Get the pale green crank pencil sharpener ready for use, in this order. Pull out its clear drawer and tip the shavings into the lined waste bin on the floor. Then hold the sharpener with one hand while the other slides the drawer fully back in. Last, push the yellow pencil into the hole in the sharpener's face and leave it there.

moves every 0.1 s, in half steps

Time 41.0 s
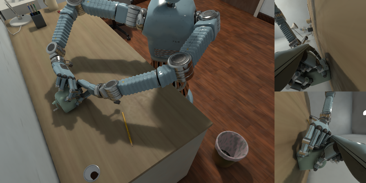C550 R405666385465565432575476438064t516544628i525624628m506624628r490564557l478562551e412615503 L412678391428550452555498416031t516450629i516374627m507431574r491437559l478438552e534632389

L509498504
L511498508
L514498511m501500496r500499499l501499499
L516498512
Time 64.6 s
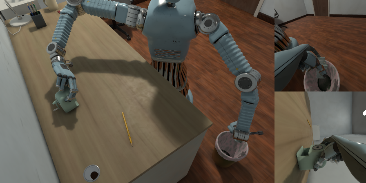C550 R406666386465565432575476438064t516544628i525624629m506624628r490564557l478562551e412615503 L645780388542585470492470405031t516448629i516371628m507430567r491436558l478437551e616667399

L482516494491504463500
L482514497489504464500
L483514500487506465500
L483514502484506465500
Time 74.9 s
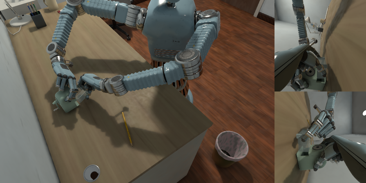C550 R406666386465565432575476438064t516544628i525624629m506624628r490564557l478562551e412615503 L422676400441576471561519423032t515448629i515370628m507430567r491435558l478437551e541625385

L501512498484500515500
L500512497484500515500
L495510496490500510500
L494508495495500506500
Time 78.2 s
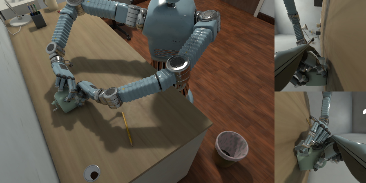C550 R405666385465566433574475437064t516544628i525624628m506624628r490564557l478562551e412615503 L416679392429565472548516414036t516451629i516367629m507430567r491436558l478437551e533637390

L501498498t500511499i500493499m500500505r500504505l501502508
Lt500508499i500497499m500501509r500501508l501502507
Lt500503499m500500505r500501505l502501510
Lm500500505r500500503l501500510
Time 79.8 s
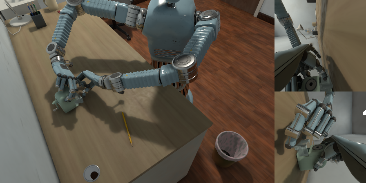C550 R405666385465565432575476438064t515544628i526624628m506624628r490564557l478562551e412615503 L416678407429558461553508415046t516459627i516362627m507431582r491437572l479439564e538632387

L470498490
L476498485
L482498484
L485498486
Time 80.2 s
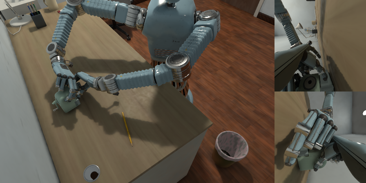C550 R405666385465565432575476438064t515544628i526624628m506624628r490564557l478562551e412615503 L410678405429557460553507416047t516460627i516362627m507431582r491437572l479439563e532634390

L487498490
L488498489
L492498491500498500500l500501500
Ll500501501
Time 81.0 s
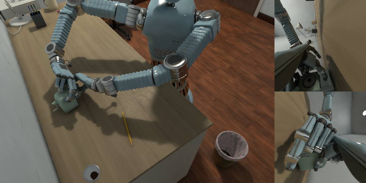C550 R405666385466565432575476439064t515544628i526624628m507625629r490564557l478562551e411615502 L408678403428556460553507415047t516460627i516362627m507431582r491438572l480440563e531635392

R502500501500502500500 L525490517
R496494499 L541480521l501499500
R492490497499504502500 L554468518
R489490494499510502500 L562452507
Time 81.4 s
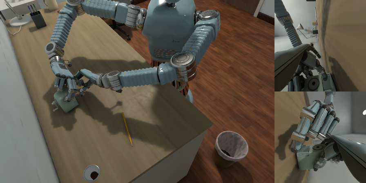C550 R404665385465565433574476438064t516544628i526624628m507624629r490564557l478562551e412615502 L416674407428557459554507416047t516460627i516362627m507431582r491437572l480439563e538629386

R485492494500514500500 L568438499
R482494491500516500500 L571434496
R480496490500516500500 L568436496
R483500492500514500500 L561442496
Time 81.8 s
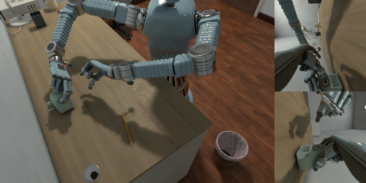C550 R401664383459566437568476431064t516544628i526624628m507624629r490564557l478562551e412615503 L429662406429557459554507416047t516460627i516362627m507431582r491437572l480439563e552615381

R486502495499512502500 L552448497
R492504497499508502500t502518501m500484497 L541460496
R498506499 L530472497
L516486499
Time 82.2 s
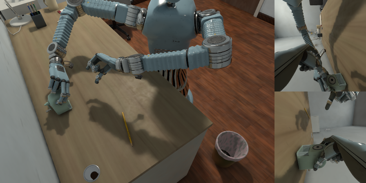C550 R398665382454565440563476426063t517544629i526624628m507624629r490564557l478562551e411617503 L439652405428557459554507416047t516460627i516362627m507431582r491437572l480439563e562607380

R500502500
Ri498483498
R500502500
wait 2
Rt500508500i499492500m500492499
Rt500499500i500500501m500499500
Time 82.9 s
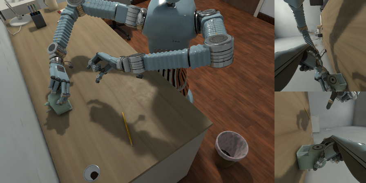C550 R398666382454565439563476426064t517544629i525624628m507625629r490564557l478562551e411617503 L440651405428557460553507416047t516460627i516362627m507431582r491437572l480439563e562607380

Rt500499501i500502500m500502500
Rt500497500i500504500m500504500
Rt500488499i500517499m500516499r500500502l500500502
Rt500485498i500523498m500525498r500499508l500501504
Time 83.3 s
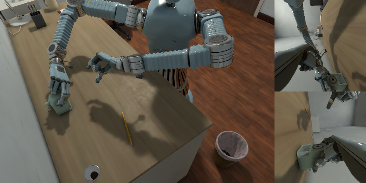C550 R398666382454565440563476426075t517540629i525631629m507631629r490564558l478562551e411617503 L440651405428557460553507416047t516460627i516362627m507431582r491437572l480439563e562607380

Rt500483498i500517499m500518499r500499506l501499505 L502498501
Rt499491498i500506499m500507499r501497506l502498508
Rt500499499m500499500r501498505l502498505
Rt500505499r500498505l502499504
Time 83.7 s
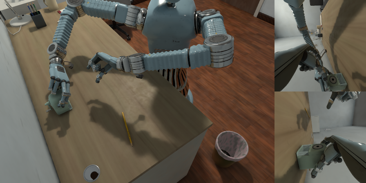C550 R398666382454565439563476426106t516525627i525647627m507648627r491561566l479560560e411617503 L440651405428557460553507416047t516460627i516362627m507431582r491437572l480439563e562607380

Rt500505500r500500503l501500502
Rr500501502l501500502
Rr500501502
Rt500501500
Rr499501502
hold
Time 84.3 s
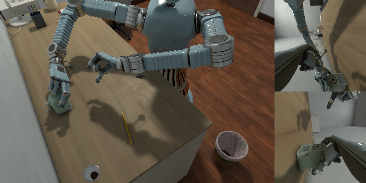C550 R398666382454565439563476426100t516531627i525647627m507648627r491562571l479560562e411617503 L440651405428557460553507416047t516460627i516362627m507431582r491437572l480439563e562607380

R505492506
R512480517
R521466529
R525458539e520488553
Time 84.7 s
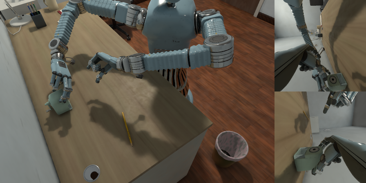C550 R401661387454565440563476426099t517531627i525647627m507648627r490562572l479560562e413615507 L440651405428557460553507416047t516460627i516362627m507431582r491437572l480439563e562607380

R527454553e526494565
R526452568l501500500e535494577
R526454572e541496579
R525460567e541500569
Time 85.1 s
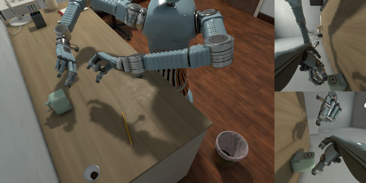C550 R406652399454565440563476426099t517531627i525647627m507648627r490562572l479560563e420614523 L440651405428557460553507416047t516460627i516362627m507431582r491437572l480439563e562607380

R520470553e535502554
R515478539e527506538
R509486524e516508522
R503494510
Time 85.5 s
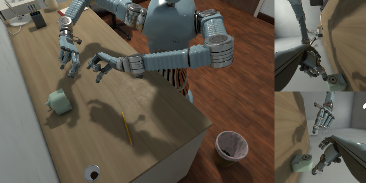C550 R409647408454565440563476426099t517531627i525647627m507648627r490562572l480560563e426615532 L440651405428557460553507416047t516460627i516362627m507431582r491437572l480439563e562607380

hold
hold
R504498515
R504498531e519518527
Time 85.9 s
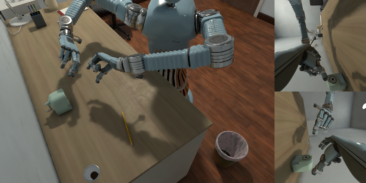C550 R409647409454565440563476426099t517531627i525647627m507648627r490563572l480560563e427615533 L440651405428557460554507416047t516460627i516362627m507431582r491437572l480439563e562607380

R506498545e528530539
R506500552e536532542
R506500555e539532542
R507500550e536532535
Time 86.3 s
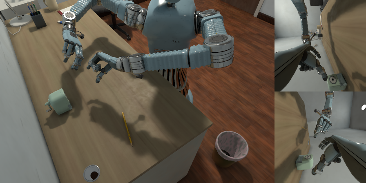C550 R410647422454565439563476426099t517531627i525647627m507648627r490563572l480560563e435622542 L440651405428557460553507416047t516460627i516362627m507431582r491437572l480439563e562607380

R506500542e531526529
R504500531e523520520
R502500517e511510508
Re503502502
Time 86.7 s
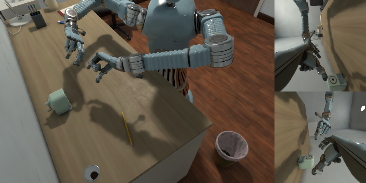C550 R411647427454565439563476426099t517531627i525647627m507648627r490563572l480560563e440626547 L440651405428557460553507416047t516460627i516362627m507431582r491437572l480439563e562607380

hold
hold
R500498500 L502498501
R500490500498500499500e499490502 L502490501e499488504
R500476503e496474505 L500476503e500472510
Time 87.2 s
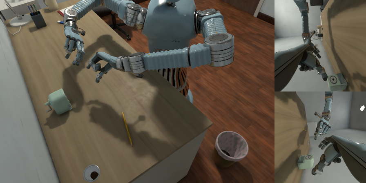C550 R411646427455565439563475426099t517531627i525647627m507648627r490563572l480560563e440625547 L440650405428557460553508416047t516460627i516362627m507431582r491437572l480439563e562606380

R502460504e494458508 L500460503497500500500e501460516
R502450504e492448507 L500450503e502454517
R502446501e492448507 L502446501e504452518
R500452500e491452506 L502454501e504458515
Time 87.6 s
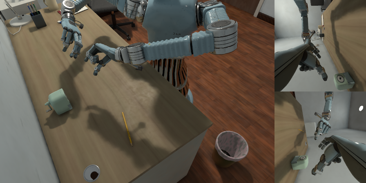C550 R411634428455565439563475426099t517531627i525647627m507648627r490563572l480560563e438615548 L440638406428556459553507416047t516460627i516362627m507431582r491437572l480439563e563596384

R500456500499500502500e491454506 L500456500e502460514
R500460500e494456505 L500460500e502462514
R503464500e492460504 L502464501e502468511
R501464498e492458504 L501464498e502468511
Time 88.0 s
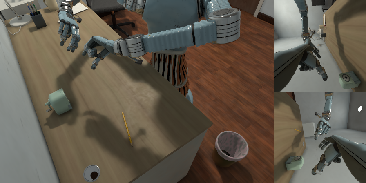C550 R411626428454564439563475427099t517531627i525647627m507648627r490563572l480560563e436606549 L440630406428556459553507416047t516460627i516362627m507431582r491437572l480439563e563588387

R500464500e492458504 L501462498e500466513
R500462500e492456504 L500462500e500466513
R501462498e490454503 L500462500e500466513
R501470498501500498500e490456503 L501472498e499472512
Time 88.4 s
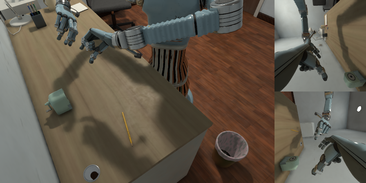C550 R411618427454565439563475427099t517531627i525647627m507648627r490563572l480560563e434596550 L440622406428556459553507416047t516460627i516362627m507431582r491437572l480439563e563580390

R501484498 L501486496503500500500e501488506
R501496498502500501500 Le499498502
hold
hold
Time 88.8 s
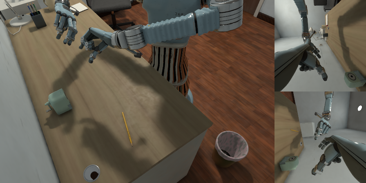C550 R411617427454565439563476426099t517531627i525647627m507648627r490563572l480560563e433592549 L440621405429557460553508416047t516460627i516362627m507431582r491437572l480439563e563579390

hold
hold
R502502491498496499500t499503502i500488500m500488500 L508502493493502500500
R504506481498494499500t500511500e482522481 L518504483486506499500
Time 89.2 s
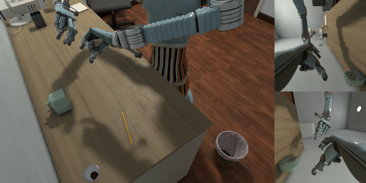C550 R411617426456565438564475428092t516532628i525640627m507641627r490563572l480560563e433593549 L441621404428556459552504415047t516460627i516362627m507431582r491437572l480439563e563578390

R505510471497490500500t500512500i500488500m500488500e475534473 L525506474478510499500
R508512466497488500500i500488500m500488500e473538469 L531508466472512497500
R510512460497486500500i500488500m500488500e469538459 L535510464469514494500
R512512454497484500500t500504498i500488500m500488500e467528455 L537508461466514495500
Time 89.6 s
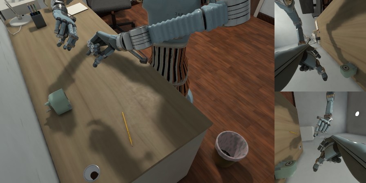C550 R413620417462564433571473435066t516543628i525625627m507626627r490563572l480560563e427601542 L448623397425548455544485411047t516460627i516362627m507431582r491437572l480439563e567575391

R514514448499482502500t500507500i500488500m500488500e462514444 L538510456466514495500
R518516443499480502500t500512500i500488500m500488500e462508438 L537506455468516493500
R523516443499480502500t500512500i500495500m500495500e464506435 L535508457466516492500
R527516445500480503500t500512499i500496500m500495500e467502437 L534510458466516492500
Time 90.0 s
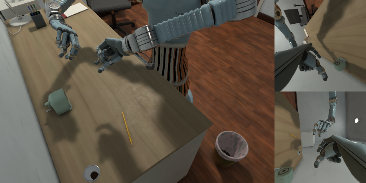C550 R417624406471563428579474445044t516553628i525613627m507614627r490563572l480560563e419603529 L455625388422541453533463413047t516460627i516362627m507431582r491437572l480439563e570571391

R533514447500480503500t500512499 L534506458467516490500
R536514449500480503500t500504500i500499500m500499500 L533506460467514490500
R541516456499480504500t500504500i500496500m500495499r500501498l501500499 L531510459469514491500
R546518462496480505500t500504499i500499500m500499500r500501500l501500500 L530508457469516491500
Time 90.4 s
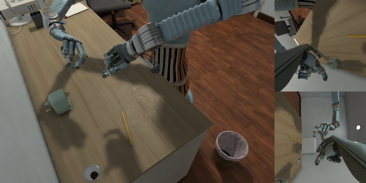C550 R425627395481562424587476458033t516562627i525611627m507612627r490563571l480560562e413603515 L462626379419534453520441422047t516460627i516362627m507431582r491437572l480439563e572567392

R550522467496482505500t500504499 L529510459467516490500
R552524471496482505500t500503499r500500501 L526510459467516490500
R555528477495482504500 L524510458468516489500
R554530481495482504500t500501500 L523512460468516489500
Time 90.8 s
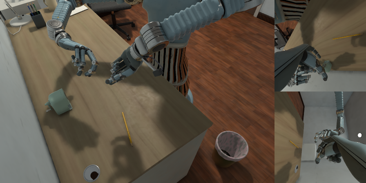C550 R437633388489559420593478471028t516567626i525611627m507611627r491563572l480560563e411606506 L467628370415529456506423437047t516460627i516362627m507431582r491437572l480439563e572565393

R552534481496482505500 L522514461470516487500
R550536483496482505500 L522514461470516487500
R547540481498482503500 L519516462470518487500
R546542479500482503500 L518518463471518485500
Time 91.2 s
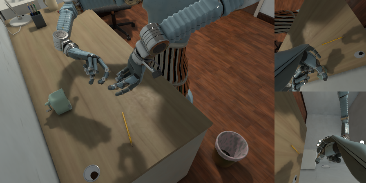C550 R449642383499557418597481486027t517567626i525611627m507611627r491563572l480560563e410612498 L472632360412528462489409459047t516460627i516362627m507431582r491437572l480439563e571564394

R544544478500484503500 L518520463472518484500
R541544479503484502500 L517522465470518483500
R540542477505482504500 L515526466473518482500
R538542473505480506500 L513530467474518481500
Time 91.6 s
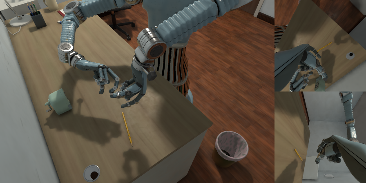C550 R458652378509559420599484499027t517567626i525611627m507611627r491563572l480560563e412620486 L475638353411532469473406481047t516460627i516362627m507431582r491437572l480439563e567564394

R536542472508480509500 L510534470474520481500
R535538474511482508500 L507534470476520482500
R535532474510482510500 L505538474477522480500
R532530474510482510500 L505540474477524480500
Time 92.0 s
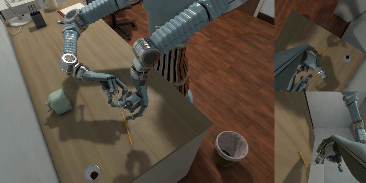C550 R466659373515564425599489511027t517567626i525611627m507611627r491563572l480560563e415623472 L477645348411539476459409501047t516460627i516362627m507431582r491437572l480439563e561566394

R528528473510484510500 L501542476479524481500
R527526475510486510500 L498540476480524483500
R524524478509486512500 L496540479480524483500e464520505
R520522483507488510500 L496540479482522481500
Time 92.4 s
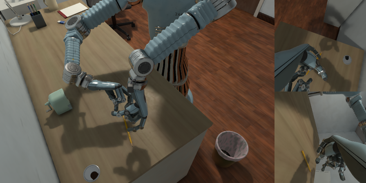C550 R472667367519571433597497523027t517567626i525611627m507611627r491563572l480560563e419625459 L476656342414550487449418526047t516460627i516362627m507431582r491437572l480439563e554571395

R515522486505490506500 L495538484483520482500
R511520488504492505500 L495538486486518485500
R509518492504496505500 L496534492490512490500
R505514496 L498528496495506494500
